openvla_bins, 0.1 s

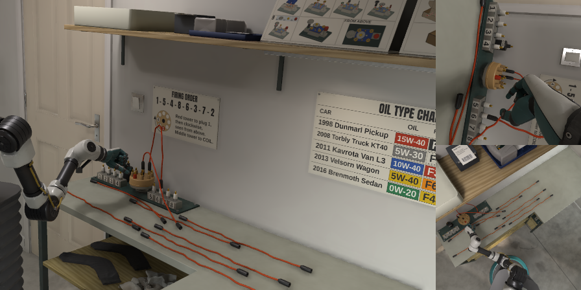R -392 109 2090, 79 57 22, -4 -32 95, 14, tips 15 26 124, 15 68 125, 6 43 74, -10 40 66, -22 39 59. Base. Camera 1595, 6 -97 -25

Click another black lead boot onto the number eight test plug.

139 133 118 128 141 133 38 128 128 128 128 128 128 128 128 128 128 128 128 128 128 128 128 128 128
